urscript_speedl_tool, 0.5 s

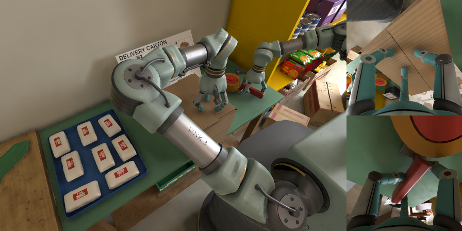R 401 711 736, 0 100 0, 72 0 69, 58, tips 0 -5 136, 42 26 147, -49 29 147. L 123 515 464, 0 100 0, -86 0 -52, 50, tips 0 33 146, 28 -17 147, -29 -16 147. Base. Camera 733, -1 78 63, 100 2 0

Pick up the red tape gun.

speedl(in_tool([-0.001, 0.001, -0.036, 0.00, 0.00, 0.00]), a=5) # right
rq_move(177) # right
set_thumb([0.000, 0.000, 0.000]) # right
set_index([0.000, 0.000, 0.000]) # right
set_middle([0.000, 0.000, 0.000]) # right
speedl(in_tool([-0.001, -0.002, 0.000, 0.00, 0.00, 0.00]), a=5) # left
rq_move(162) # left
set_thumb([0.000, -0.002, 0.002]) # left
set_index([0.001, 0.001, -0.003]) # left
set_middle([0.002, 0.000, -0.002]) # left
set_base([0.000, 0.000, 0.000])
